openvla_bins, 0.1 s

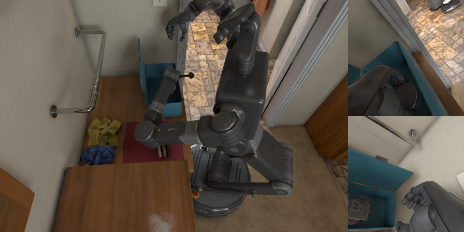R 11 -382 1117, -3 60 80, -95 -26 17, 36, tips 15 21 124, 21 72 126, 4 72 126, -13 73 121, -28 75 109. L -18 -157 1284, -3 60 80, 13 80 -59, 49, tips 15 -14 124, 21 -78 125, 4 -78 125, -12 -72 122, -28 -74 109. Base. Camera 1021, 3 -60 -80

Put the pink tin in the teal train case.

128 128 128 128 128 128 95 128 128 128 128 128 128 128 128 128 128 128 128 128 128 128 128 125 139 128 128 128 91 128 128 128 128 128 128 128 128 128 128 128 128 128 128 128 128 128 128
